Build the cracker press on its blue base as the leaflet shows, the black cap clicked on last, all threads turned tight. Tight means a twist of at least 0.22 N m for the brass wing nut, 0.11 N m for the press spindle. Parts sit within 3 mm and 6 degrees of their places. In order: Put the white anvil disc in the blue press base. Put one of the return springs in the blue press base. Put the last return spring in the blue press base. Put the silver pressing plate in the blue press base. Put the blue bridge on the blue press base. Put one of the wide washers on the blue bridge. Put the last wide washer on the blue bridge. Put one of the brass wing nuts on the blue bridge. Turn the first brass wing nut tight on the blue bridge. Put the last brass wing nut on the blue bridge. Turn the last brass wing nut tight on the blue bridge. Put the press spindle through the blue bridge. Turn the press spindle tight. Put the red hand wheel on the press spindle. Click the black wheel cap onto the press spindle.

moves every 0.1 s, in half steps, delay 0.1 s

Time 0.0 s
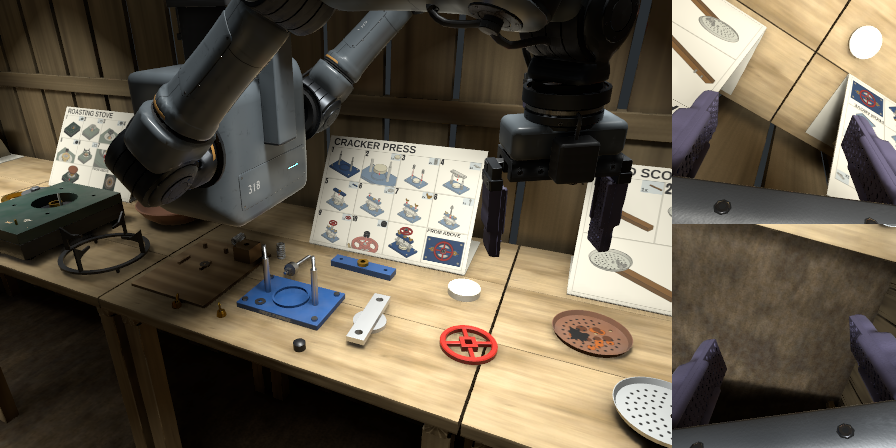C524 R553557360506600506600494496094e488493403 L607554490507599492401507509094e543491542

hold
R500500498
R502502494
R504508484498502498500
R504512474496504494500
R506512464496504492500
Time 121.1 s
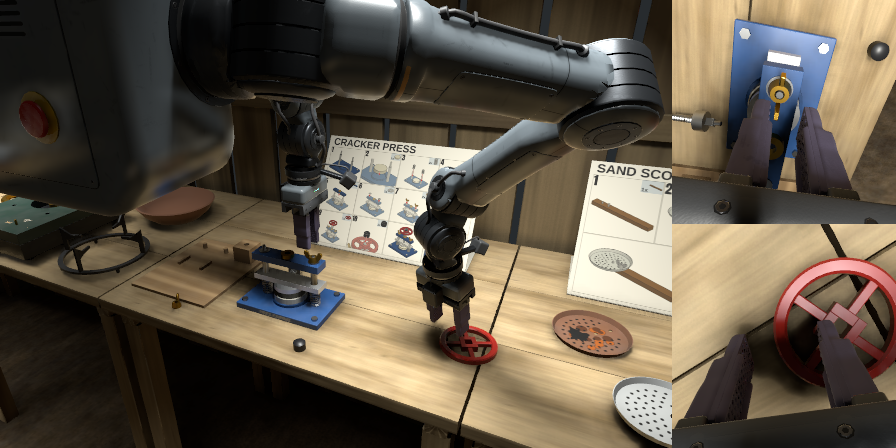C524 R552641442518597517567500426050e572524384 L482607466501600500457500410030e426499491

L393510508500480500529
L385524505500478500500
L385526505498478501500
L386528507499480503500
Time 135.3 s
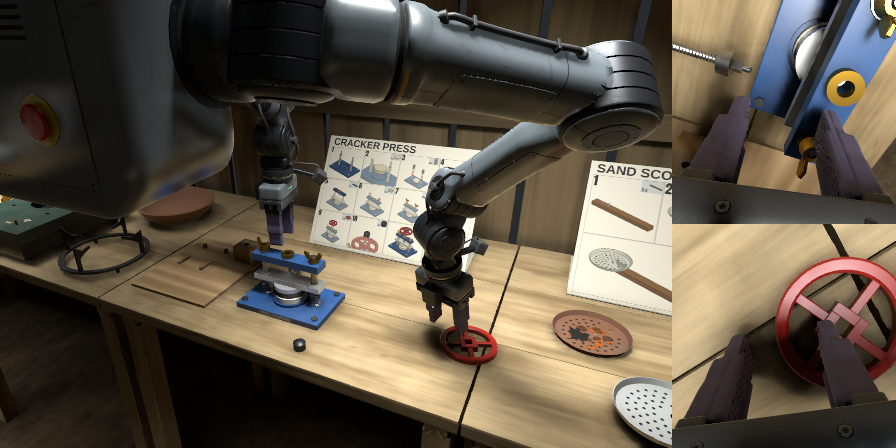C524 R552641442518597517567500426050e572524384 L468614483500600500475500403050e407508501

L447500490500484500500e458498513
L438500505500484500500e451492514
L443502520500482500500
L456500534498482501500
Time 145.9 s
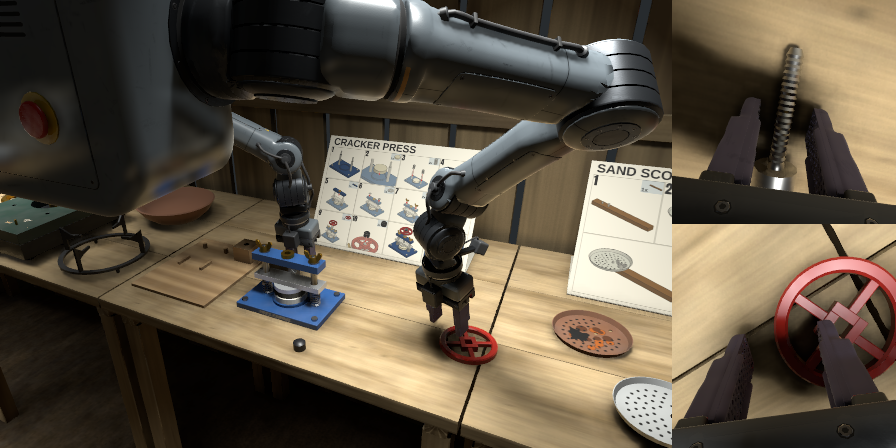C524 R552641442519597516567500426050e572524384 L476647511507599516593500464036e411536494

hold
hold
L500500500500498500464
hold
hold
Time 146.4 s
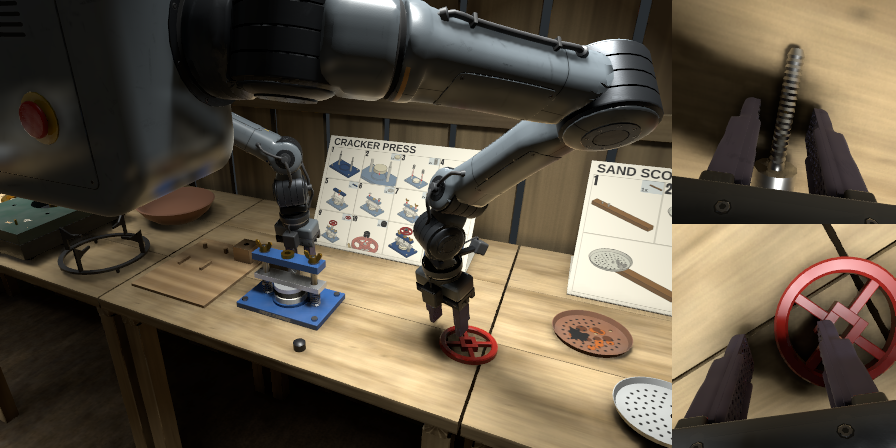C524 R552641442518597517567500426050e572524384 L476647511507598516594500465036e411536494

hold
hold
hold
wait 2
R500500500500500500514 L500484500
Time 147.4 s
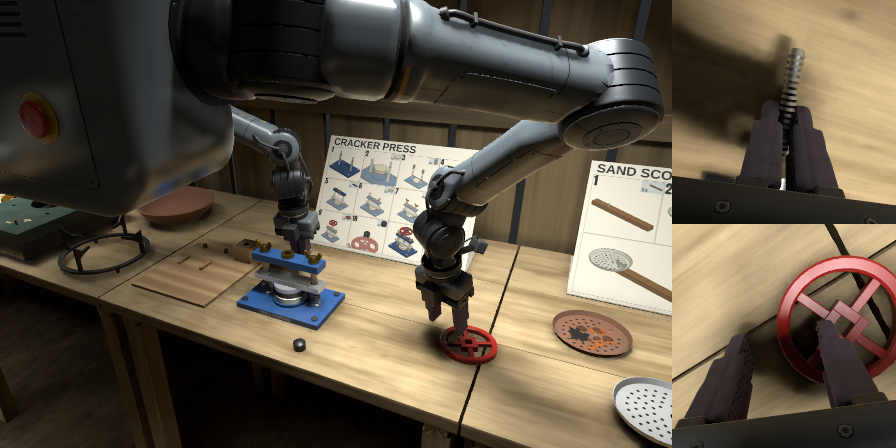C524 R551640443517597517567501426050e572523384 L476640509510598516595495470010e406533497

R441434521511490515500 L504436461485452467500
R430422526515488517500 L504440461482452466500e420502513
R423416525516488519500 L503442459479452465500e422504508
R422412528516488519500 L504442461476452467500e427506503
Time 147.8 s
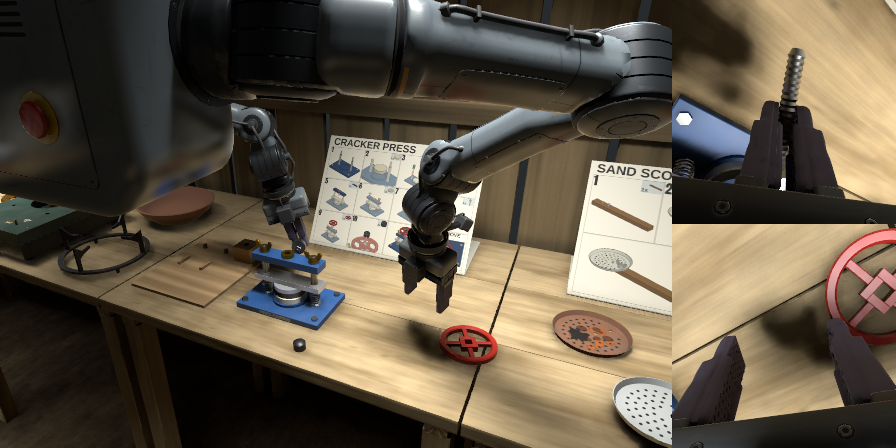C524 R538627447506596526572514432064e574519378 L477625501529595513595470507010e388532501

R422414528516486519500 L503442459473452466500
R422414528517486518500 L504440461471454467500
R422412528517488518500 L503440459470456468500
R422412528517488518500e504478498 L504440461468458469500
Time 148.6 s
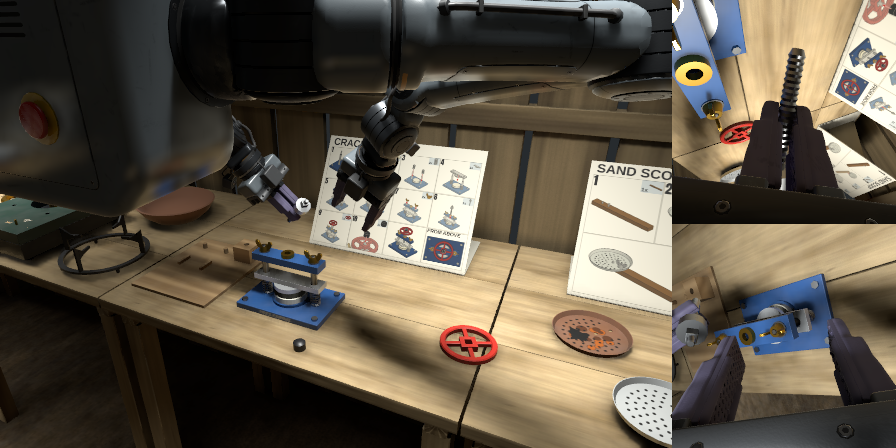C524 R504587459473583548574550455064e575509375 L478600484564577506546455576010e360537498

R428440534518490514500 L501488493493492494500
R447478534511494508500
R468512530504498505500 L500498500499500498500
R482522522
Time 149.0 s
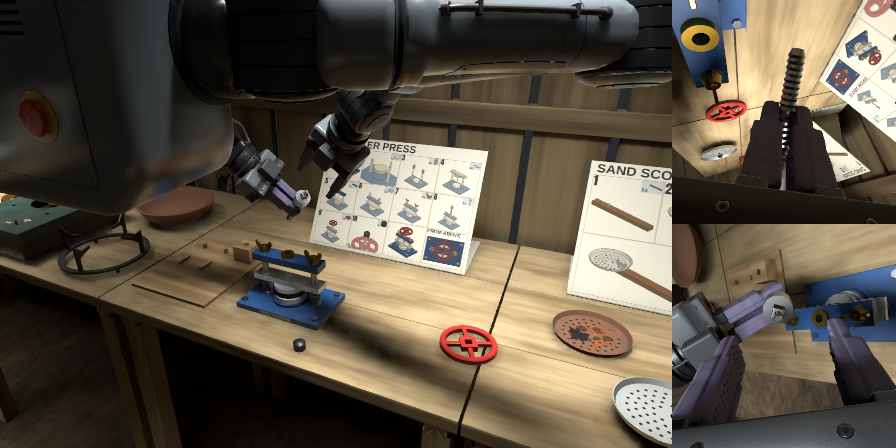C524 R488575466462574555571562467064e574509382 L478597482568573506538458582010e358538497

R490516511
hold
R501502502
hold
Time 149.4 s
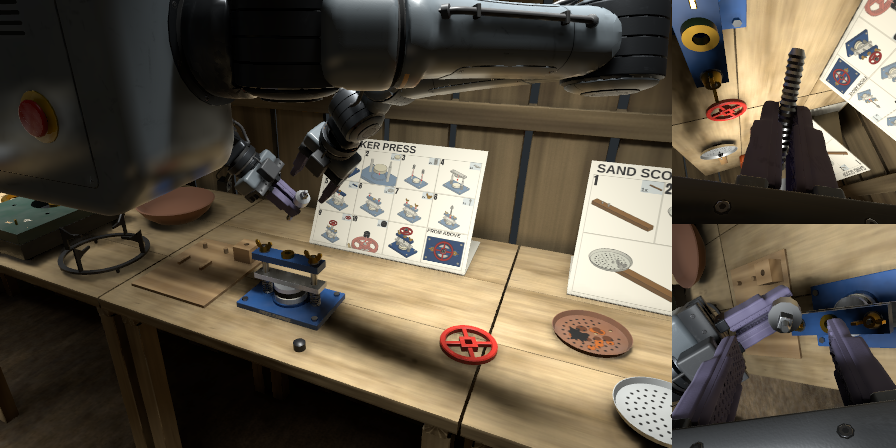C524 R486578469461573556571563467064e573511387 L478597482568573506538458582010e357539497

R500500500
R500502500500500500484
R494512507502498499500
R488522517
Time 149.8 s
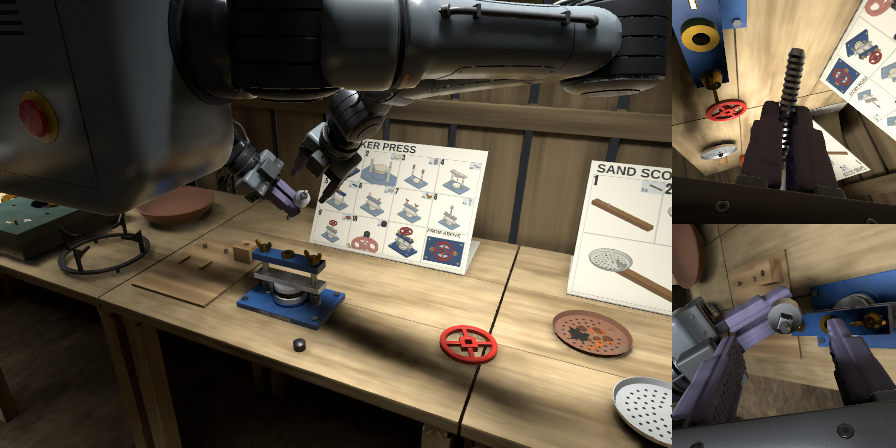C524 R486579469461573556571563467064e573511387 L478597482568573506538458582010e357539497

R484530523502498499500e491514533
R483532526e488516536
R484528523e492516530
R486524518501498502500
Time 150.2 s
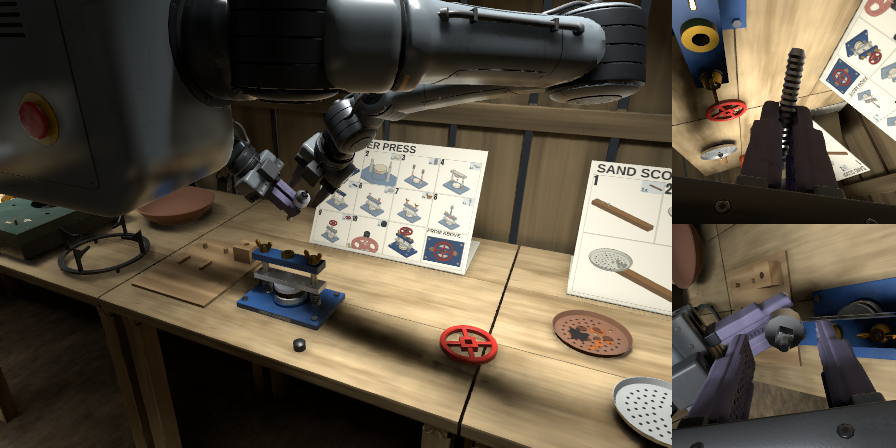C524 R483585473460573556572563469048e571515394 L478597482568573506538458582010e357539497

R491520513
R493512510
R496506506
hold
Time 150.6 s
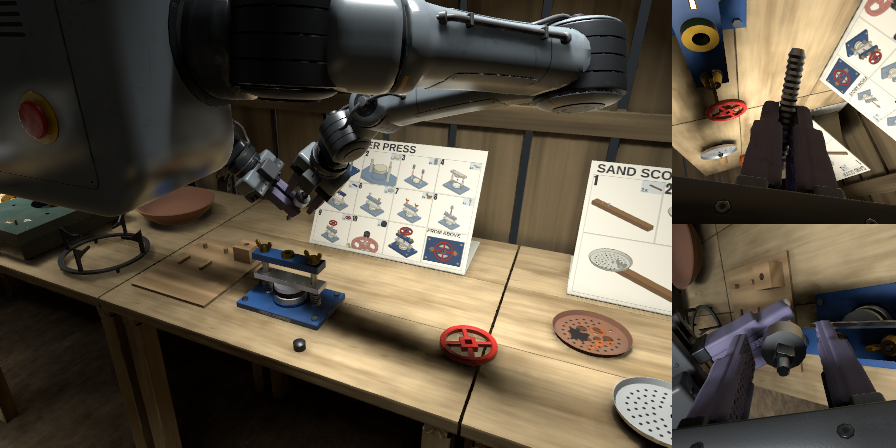C524 R480589477459572556571563470048e570518398 L478597482568573506538458582010e357539497

hold
hold
R500500500500500500460
R500500500500500500460
R500500500500500500460
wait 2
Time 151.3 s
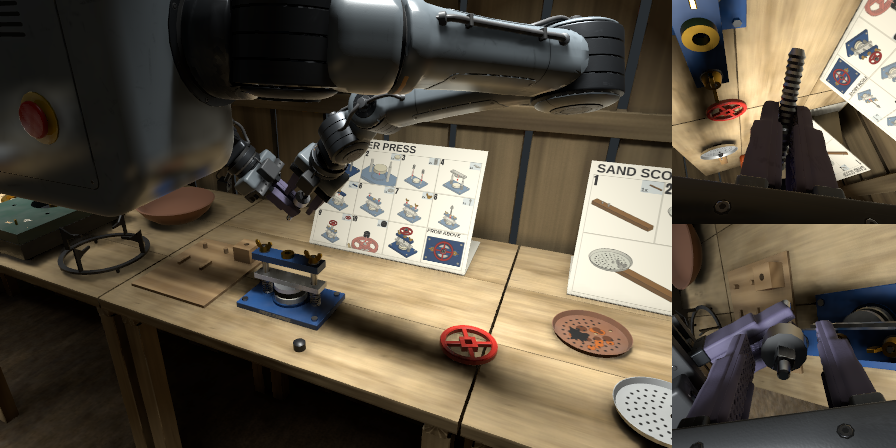C524 R480589477459572556571563470045e570518398 L478597482568573506538458582010e357539497

R500500500500500500462
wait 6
L500500500500500500520
hold
hold
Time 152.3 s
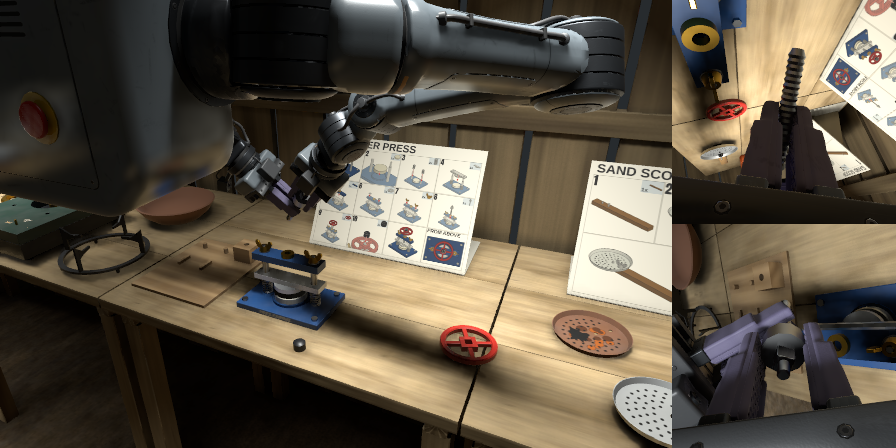C524 R480589477459572556571563470031e570518398 L478597482568573506538458582010e357539497

hold
hold
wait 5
L496494500
L484482499
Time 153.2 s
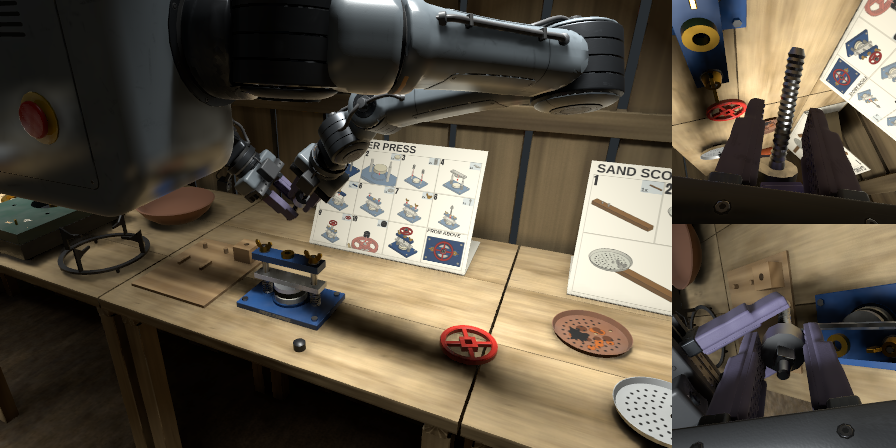C524 R480589477459572556571563470031e570518398 L478597482568573506538458582030e357539497

R500498500 L472470498
L466464498
L469466499
L479478499
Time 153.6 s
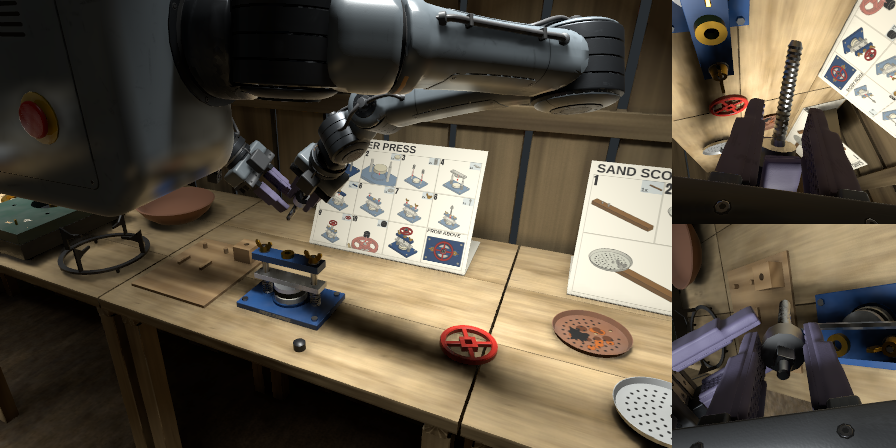C524 R480589477459572556571563470031e570518398 L473591481568573506538458582030e352535496

L490490498
L497496499
hold
hold
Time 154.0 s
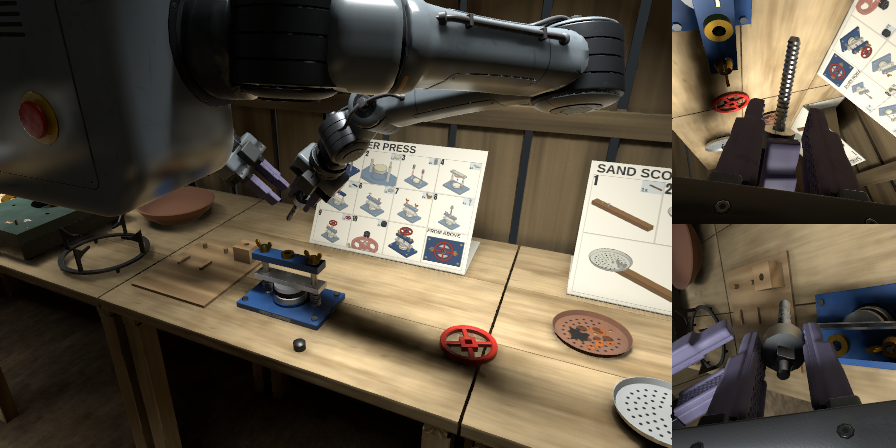C524 R480589477459572556571563470031e570518398 L470588481568573506538458582030e349533496

R500500500499496494500 L489488501
R497500499499488485500 L474480501503502501500
R494500496499476474500 L449492513516512510500
R493502494497466466500 L428510525528524522500e465462496
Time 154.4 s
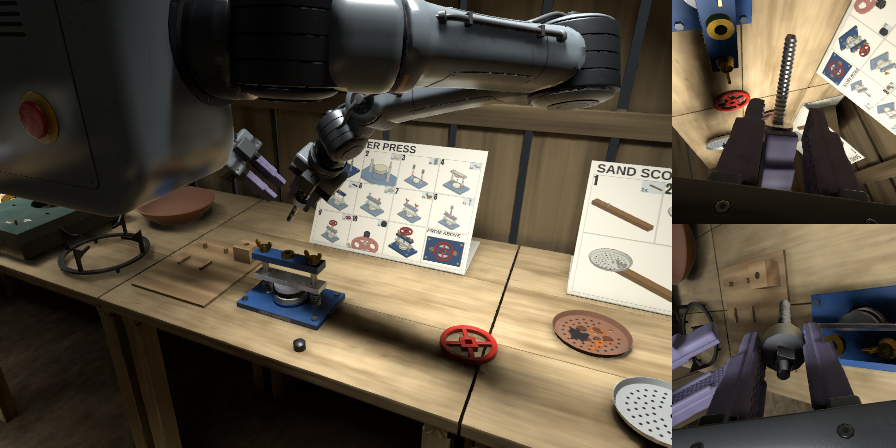C524 R480589477461575554576559473031e569516400 L467586481568573506539457582030e347531496

R493502494496460462500 L419526534535534528500e466464494
R492502493494456459500 L418538538538538529500e468476488
R492502493492452460500 L418544538537540531500
R490500493491450462500e451448569 L419542540536540534500
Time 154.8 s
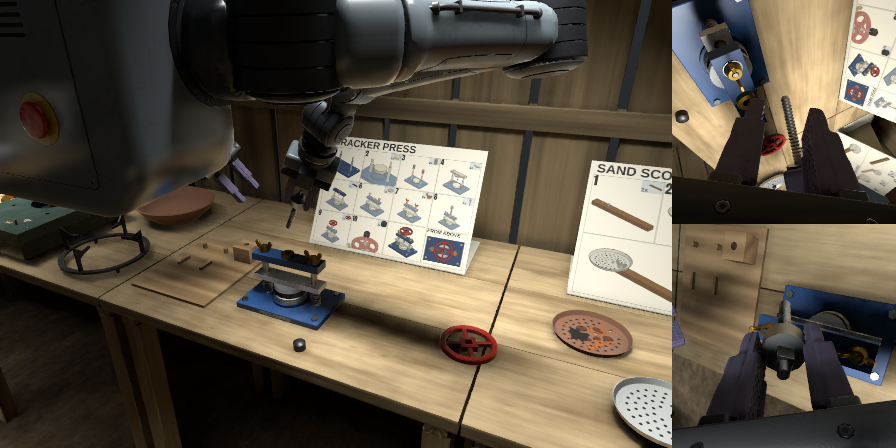C524 R478590475470586541594534498031e563508414 L450591488555583511565449557030e338524494

R490500493488450466500 L422542541532542536500
R492500493487448468500 L421542539530542537500
R492500493486448469500 L421542539528544536500
R492498493485448472500 L419542538524544537500
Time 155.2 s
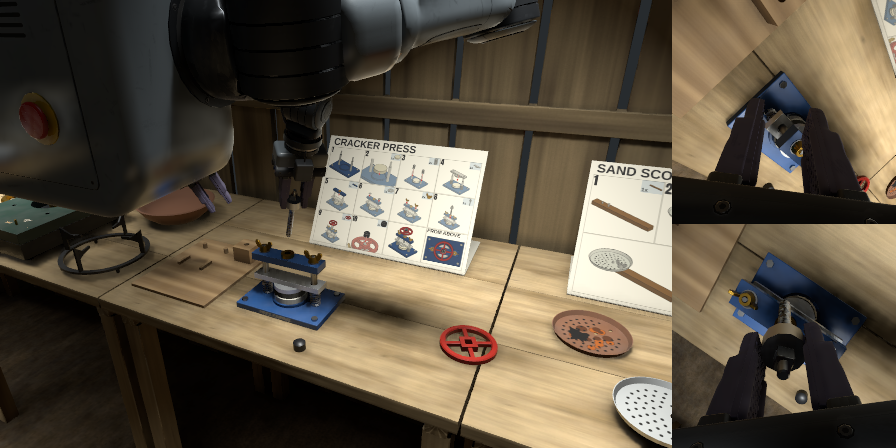C524 R476590474482595524594509534031e552498428 L432600496536591519590460520030e334522492

R490498493483448477500 L420540537522544538500
R492498493482450480500 L427536537519542535500e494494496
R496498495486462484500 L441530530514534529500e496490500
R496498497491474491500 L457520522510524522500e497500499
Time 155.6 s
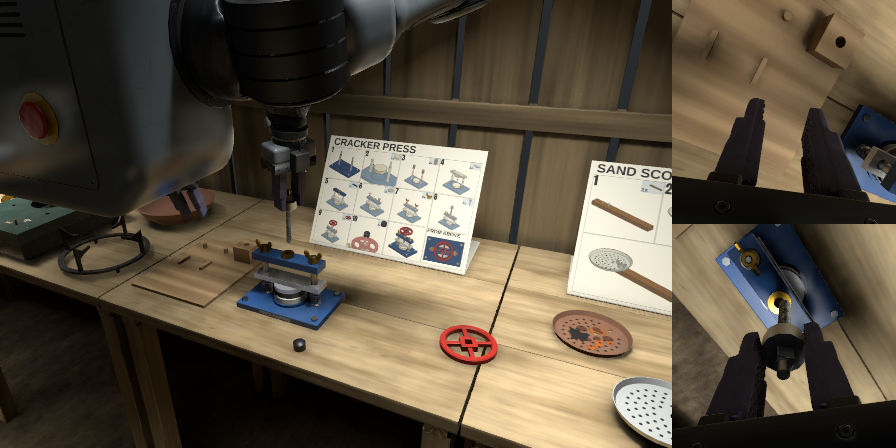C524 R474590472495600506573500568031e539492438 L414609505517595525598487482030e332521490

R498498496493482494500 L475514512507516514500e500502500
R499498498494490496500 L486508507503508507500
R498500501497496499500
R500500500
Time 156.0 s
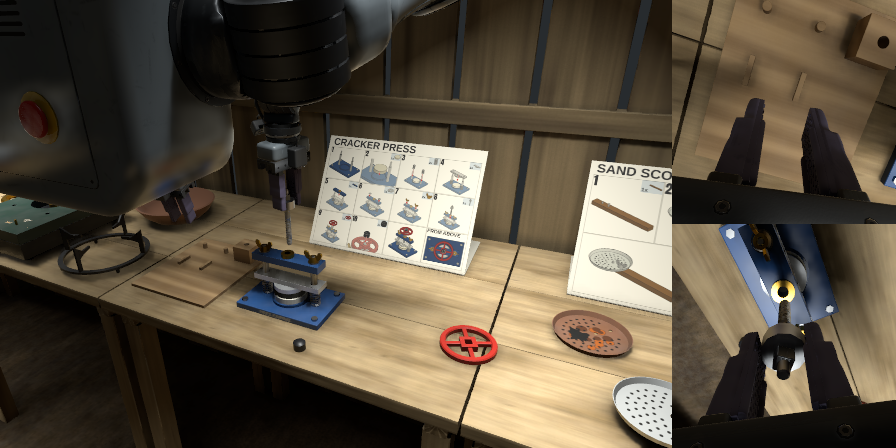C524 R474590471500600500562501578031e533490441 L408612508510595528595500469030e331521490

L500500500500500500500
L500500500
R498500501500498500500
R498500501500492500500
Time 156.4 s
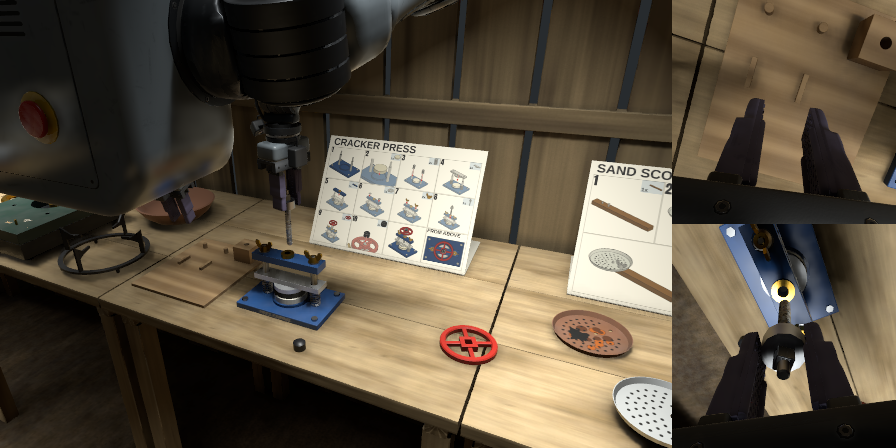C524 R474590471499600499562501579031e534490441 L407612508509595528595500469030e331521490

R498502501500482500500
R499506503500464500500
R497510504500450500500
R496510502500444500500
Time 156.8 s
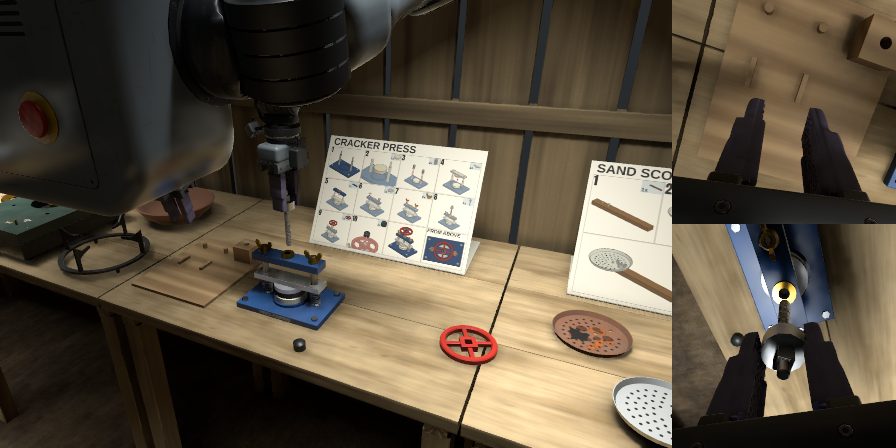C524 R473591472500600499549501587031e533490441 L407613508509595528595500469030e331521490

R495510503500444500500
R497508504500452500500e483488506
R497508504500462500500
R501508502500476500500
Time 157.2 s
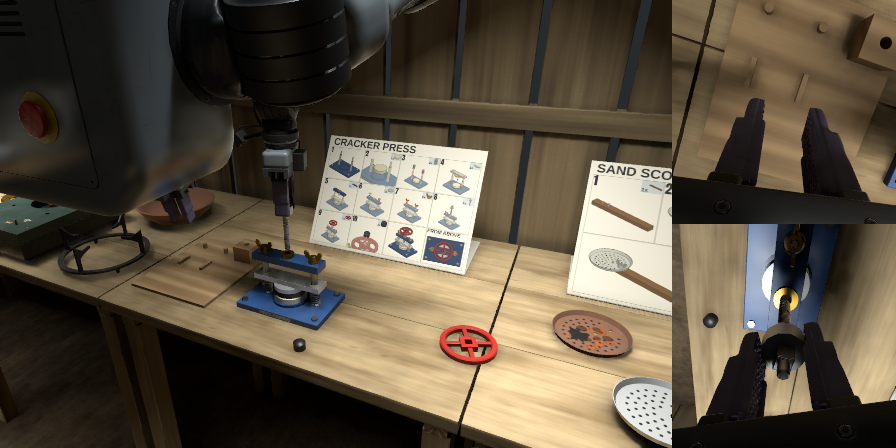C524 R472594472500600499510501600031e530488443 L407613508509595528595500469030e331521490

R500508500500488500500
R500510500
R500512500
R500516500
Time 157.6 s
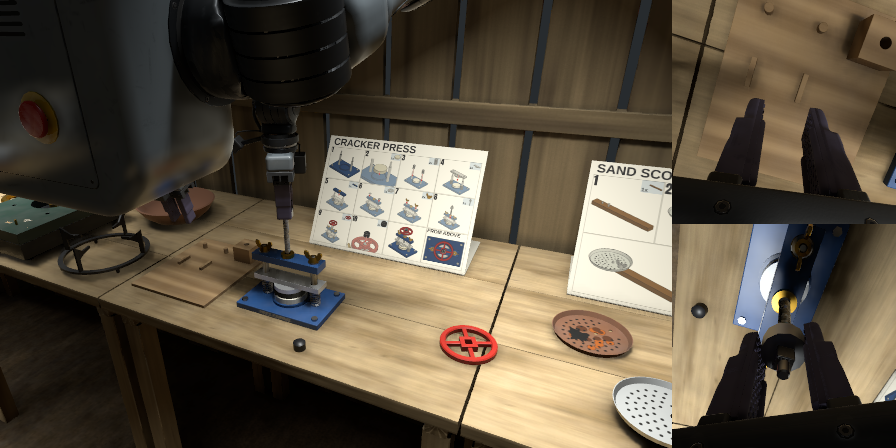C524 R472596472500600499497501600031e529489443 L407613508509595528595500469030e331521490

R500522500
R498526501500498500500
R498528501
R500524500
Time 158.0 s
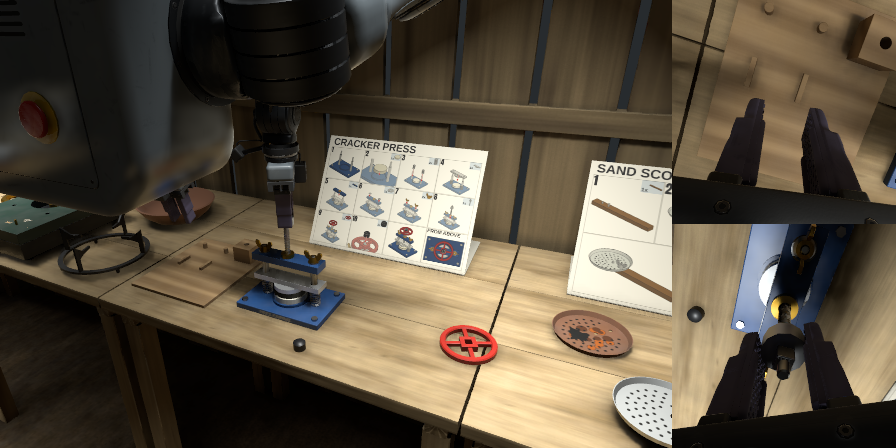C524 R472601472500600499497501600031e528492445 L407613508509595528595500469030e331521490

R502516499
hold
R500500500
hold
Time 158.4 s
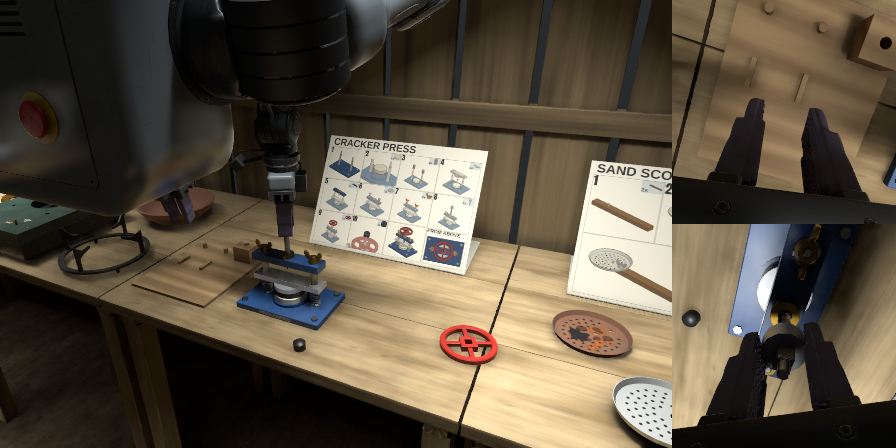C524 R472605472500600499497501600031e527495445 L407613508509595528595500469030e331521490

hold
R500500500
R500504500
R500506500
R500506500500502500500
R500506500
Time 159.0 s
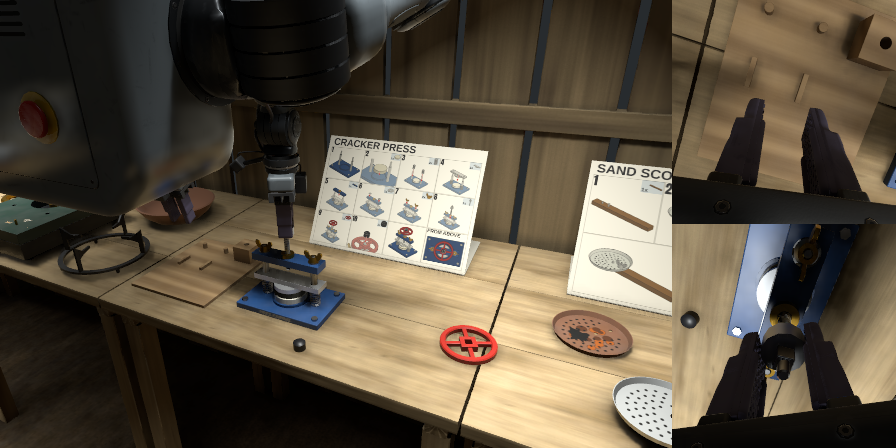C524 R472606472500600499497501600031e527495445 L407613508509595528595500469030e331521490

R500506500499500498500
R500500500500500500500
hold
hold
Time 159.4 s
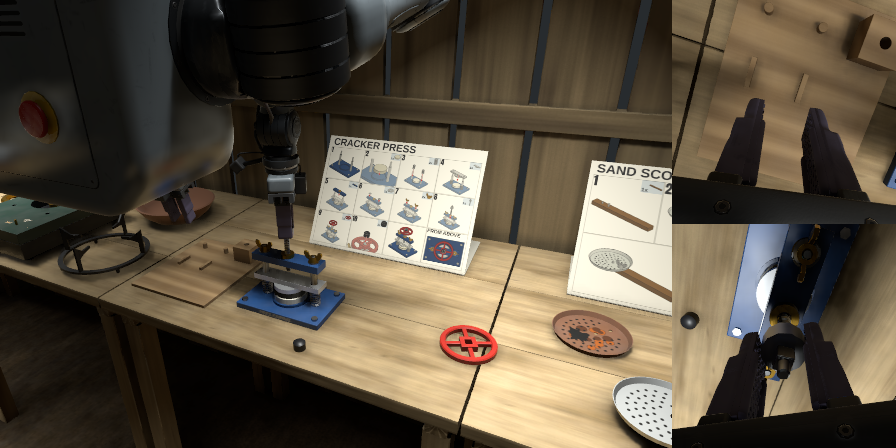C524 R472606472500600499497501600031e527495445 L407613508509595528595500469030e331521490

hold
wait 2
R502500499499548498500
R502500499499596498500
R502500499500610500500
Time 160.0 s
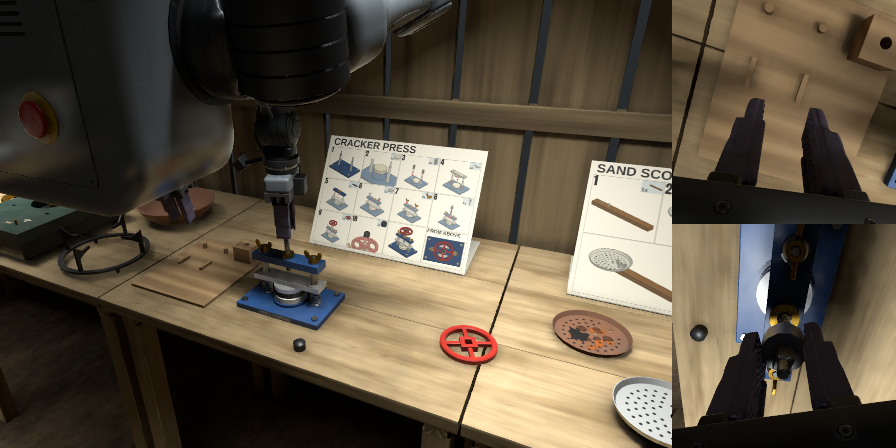C524 R472606472500600499523501597031e528497445 L407613508509595528595500469030e331521490

R502500499500610500500
R502500499498612501500
R502500499500612500500e514526491
R502500499500610500500
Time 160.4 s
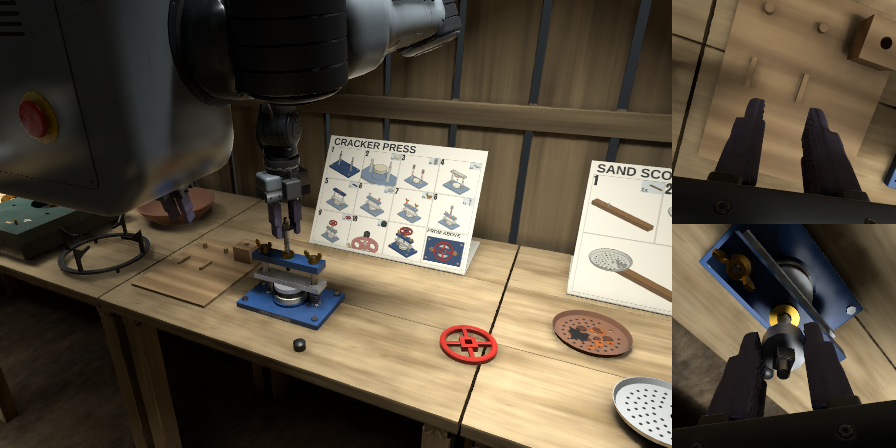C524 R472606472500600499589501546031e532504444 L407612508509595528595500469030e331521490

R502500499498606501500
R502500499500580500500
R502500499500552500500e504506498
R502500499500540500500e500488500
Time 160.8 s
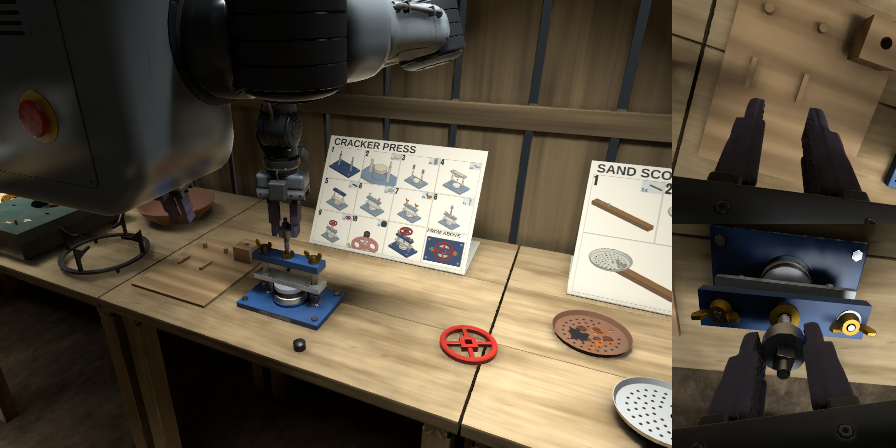C524 R472606472499600500598501479031e533510443 L407612508509595528595500469030e331521490

R502500499500536500500e498484501
R502500499500536500500
R502500499500536500500
R502500499500536500500
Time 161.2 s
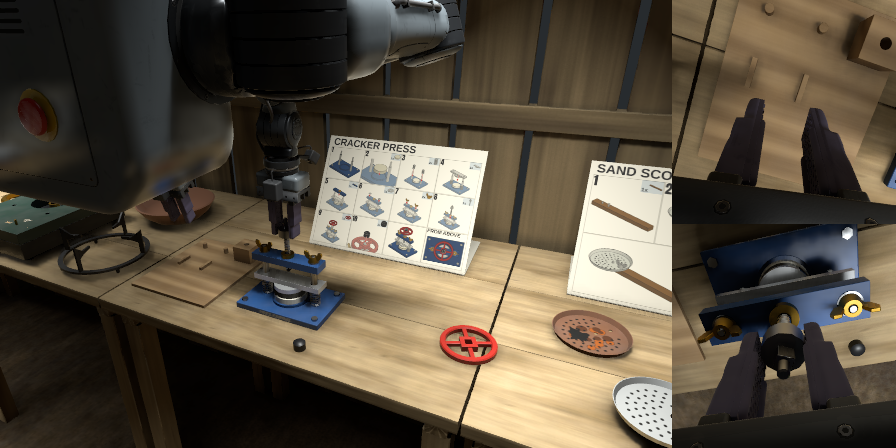C524 R472606472499600500587501451031e533508443 L407612508509595528595500469030e331520490

R502500499500536500500
R502500499500536500500e502498499
R502500499500538500500e500484500
R502500499500538500500e500486500
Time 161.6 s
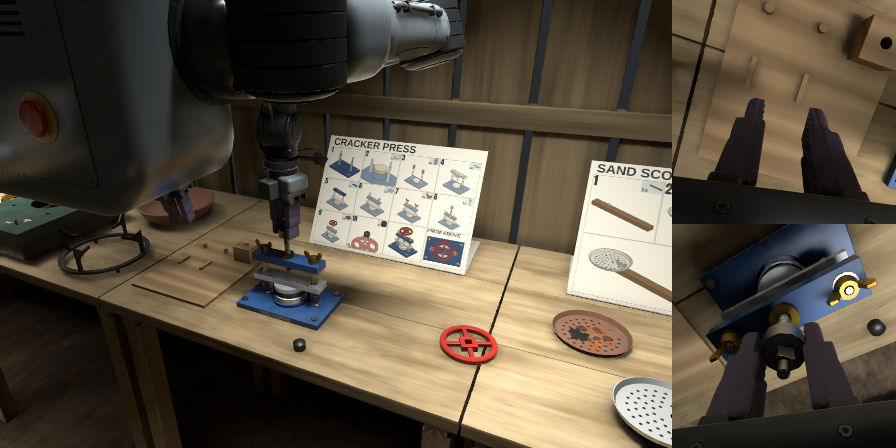C524 R472606472499600500570501429031e534510443 L407613508509595528595500469030e331521490

R502500499500542500500
R502500499500568500500e506508495
R502500499500596500500e500494500
R502500499500608500500
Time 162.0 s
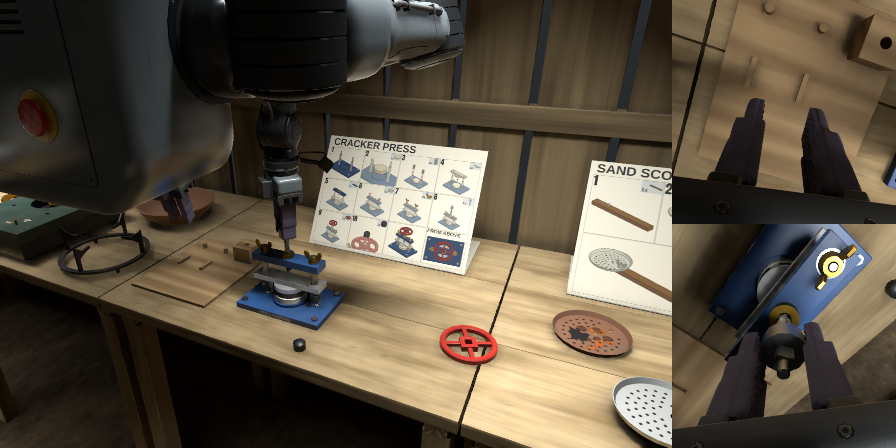C524 R472606472499600501531501405031e534509443 L407612508509595528595500469030e331520490

R501500497500610500500e502498499
R502500499500612500500e500492500
R501500497500606500500e500498500
R501500497500578500500e498490501
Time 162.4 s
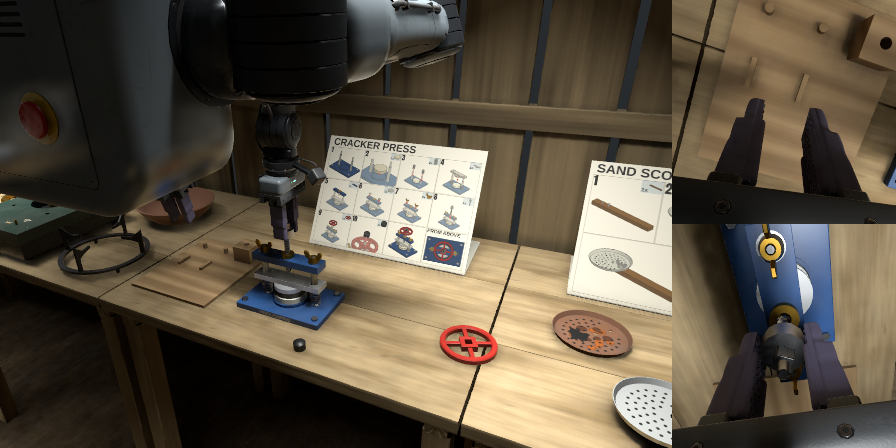C524 R472606473500600501449501414031e533509443 L407612508509595528595500469030e331521490

R501500497500550500500
R501500497500540500500
R501500497500538500500
R501500497500536500500
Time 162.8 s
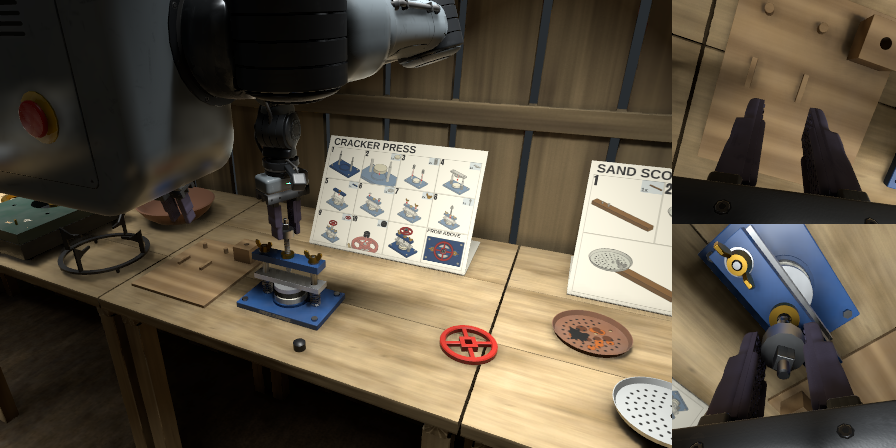C524 R472606473500600501419501442031e533509443 L407612508509595528595500469030e331521490

R501500497500536500500e500502500
R501500497500536500500e494486505
R501500497500536500500e494478505
R501500497500536500500
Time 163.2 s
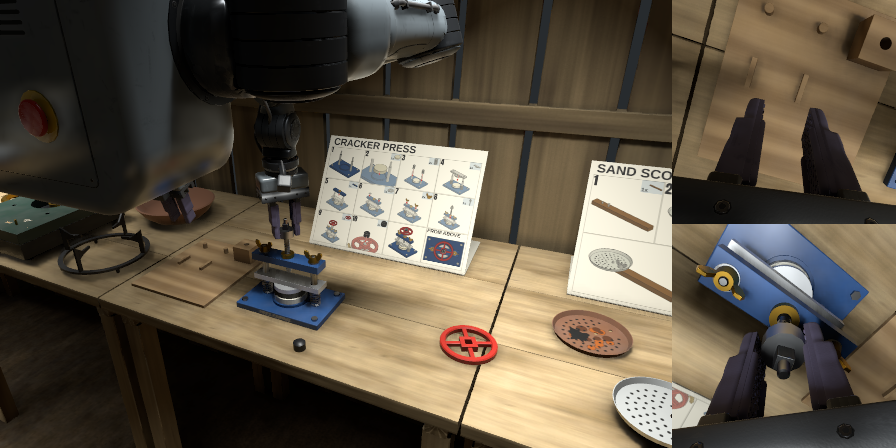C524 R472606473501600501405501467031e532509443 L407612508509595528595500469030e331521490

R501500497500536500500
R501500497500536500500
R502500499500534500500
R502500499500520500500
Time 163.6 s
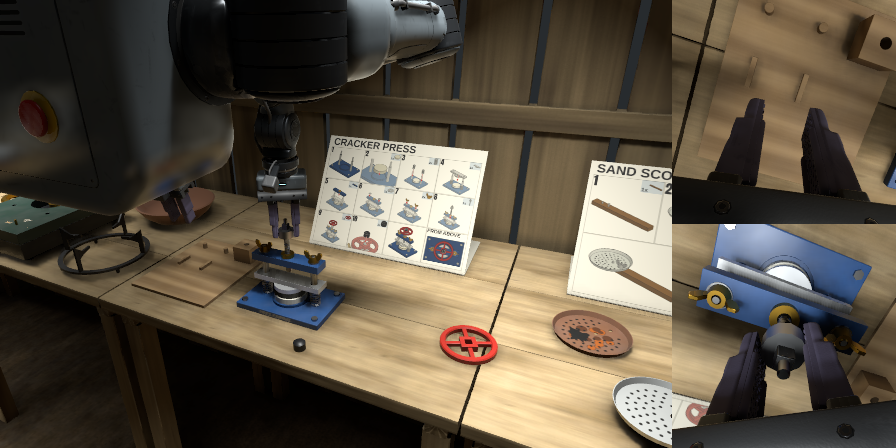C524 R472607473501600501400501495031e532509443 L407612508509595528595500469030e331521490

R501500497500506500500
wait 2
R501500497500500500510
R502500499500500500509
hold
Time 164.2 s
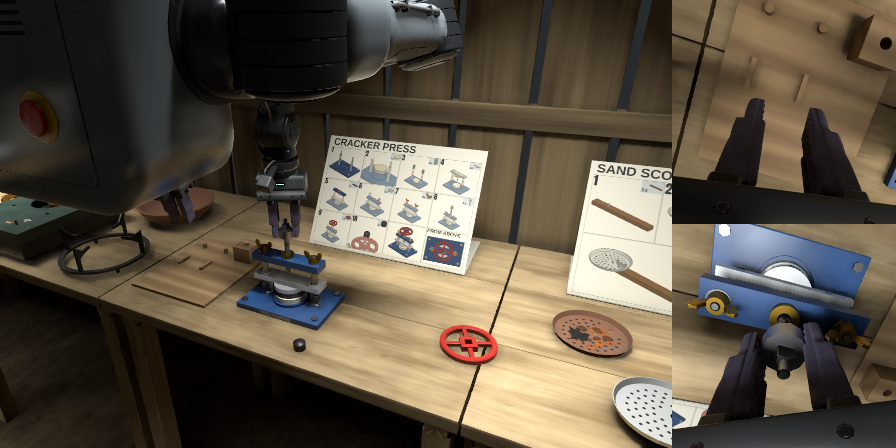C524 R472607473501600501400501502031e533510443 L407612508509595528595500469030e331521490

hold
R499500498500498500500
hold
R500500500500472500500
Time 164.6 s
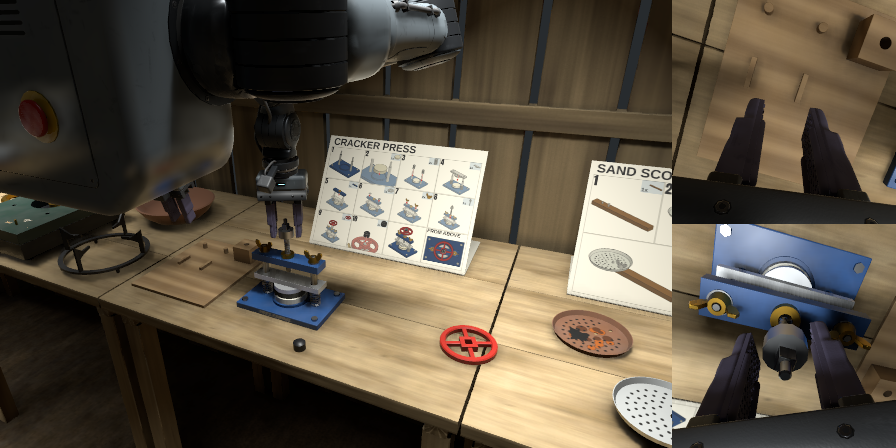C524 R472607472501600501400501501040e533510443 L407613508509595528595500469030e331521490

R500500500500426500500e494478507
R500500500500396500500
R500500500500388500500
R499500498500384500500e491468504
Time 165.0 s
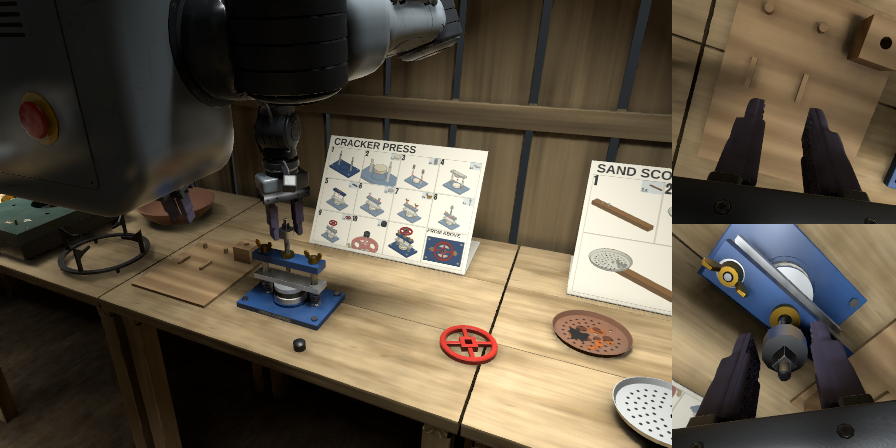C524 R472607472501600501416501445040e532506444 L407613508509595528595500469030e331521490

R500500500500384500500
R500500500500386500500
R500500500499386498500e483464506
R500498500499386498500
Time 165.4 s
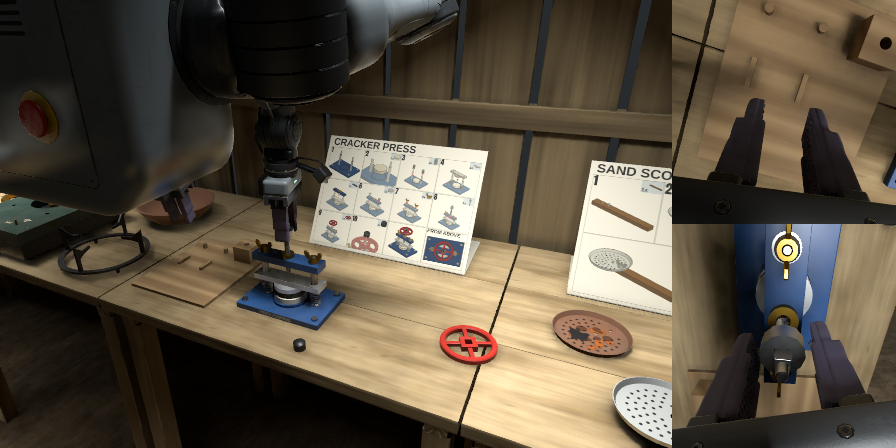C524 R472607472500600501490501401040e530500445 L407613508509595528595500469030e331521490

R500498500500386500500
R500500500500386500500e484470503
R500500500500386500500
R500500500500386500500e473464504
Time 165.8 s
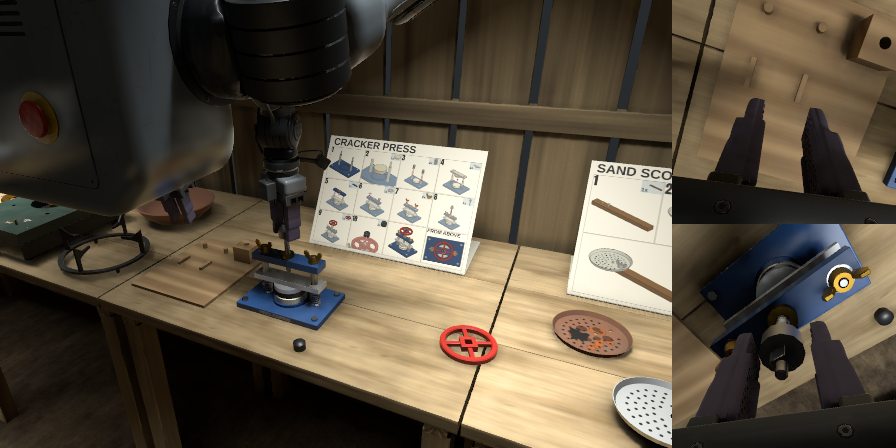C524 R472607472500600501570500429040e525492446 L407612508509595528595500469030e331521490

R500500500500386500500
R500500500500386500500
R500500500500386500500e481480502
R500500500500386500500e487486501
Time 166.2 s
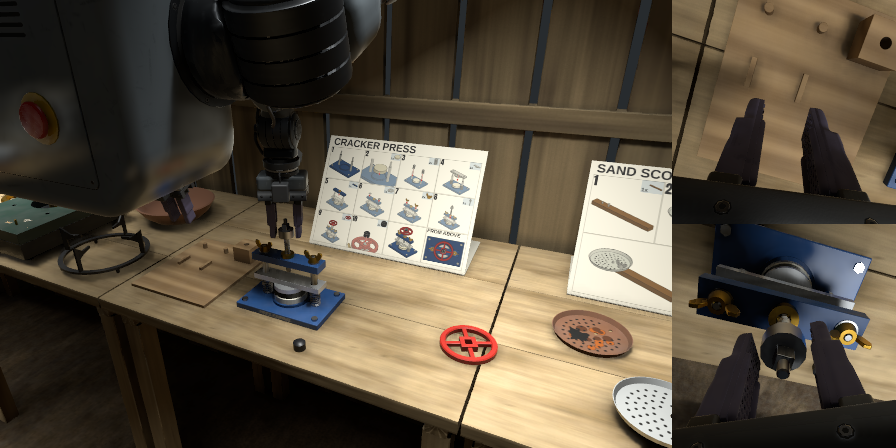C524 R472607472500600500600500509040e520485446 L407612508509595528595500469030e331521490

R500500500500386500500e500500500
R500500500500386500500e506506499
R500500500500386500500e500500500
R500500500500386500500e500500500
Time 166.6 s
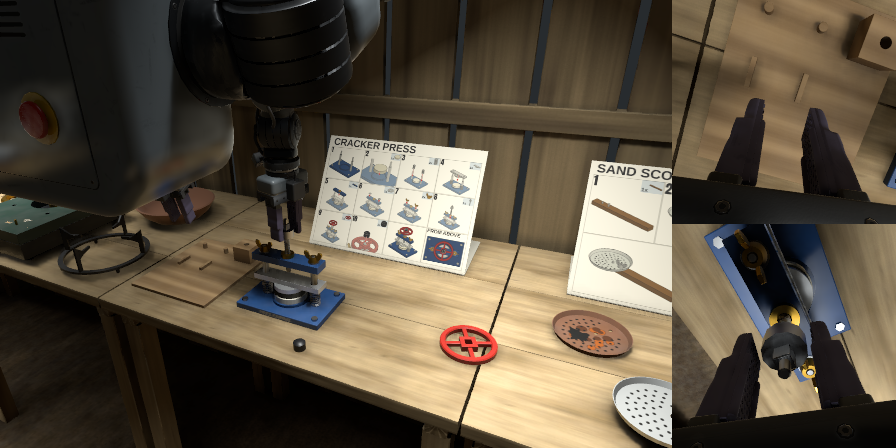C524 R472607472500600500556500583040e519484446 L407613508509595528595500469030e331521490

R500500500500386500500e498498501
R500500500500384500500e500498500
R500500500500386500500e500500500
R500500500500386500500e496494500
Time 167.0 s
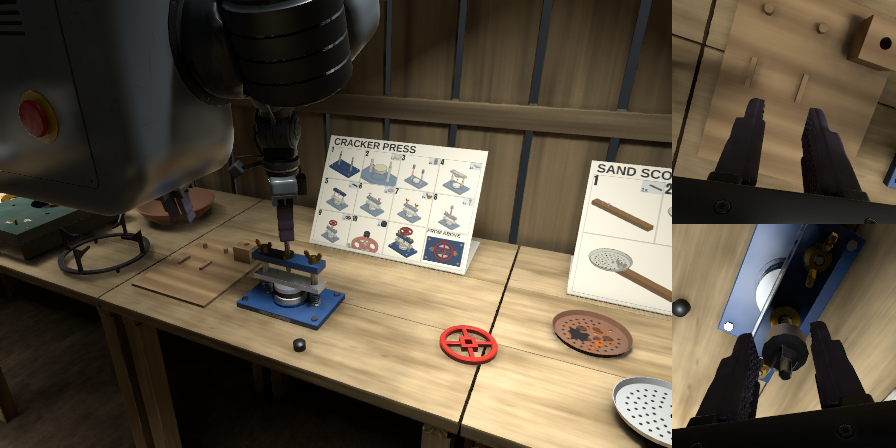C524 R472607472500600500471500596040e518484447 L407613508509595528595500469030e331521490

R500498500500386500500
R500500500500412500500
R500500500500458500500
hold
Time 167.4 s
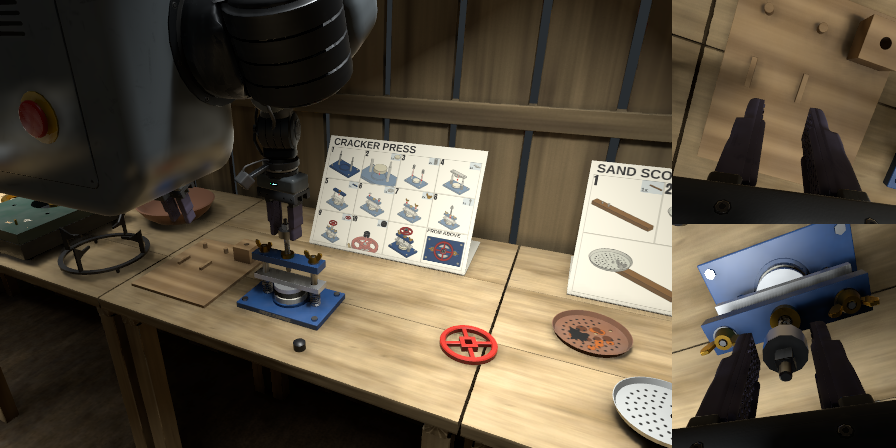C524 R472607472500600500415500553040e515481447 L407612508509595528595500469030e331521490

hold
hold
R500500500500500500460
hold
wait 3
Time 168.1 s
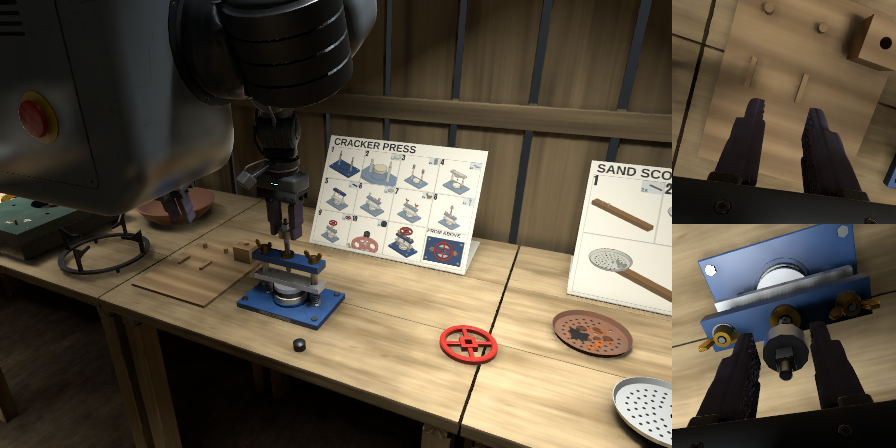C524 R472607472500600500414500551033e515480447 L407613508509595528595500469030e331521490

hold
R502500499500526500500
R502502499500572500500
R502502499500604500500
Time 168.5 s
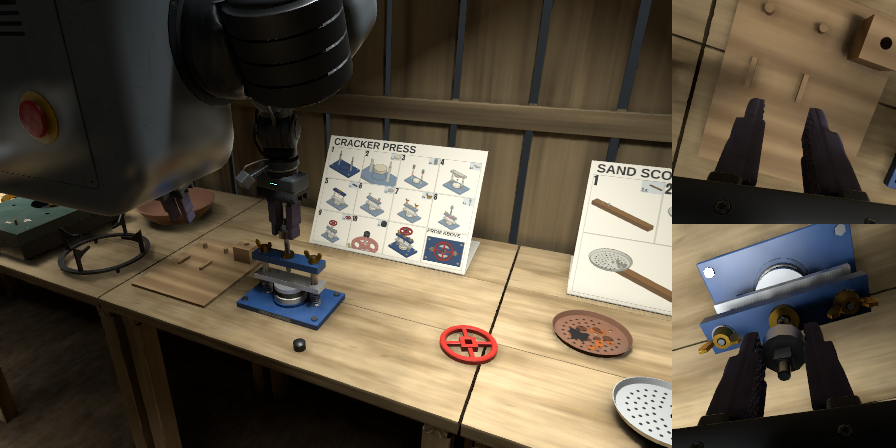C524 R472607472500600500419500558031e516481447 L407612508509595528595500469030e331521490

R502502499498614501500
R502502499498614501500
R502502499500612500500
R502502499500612500500
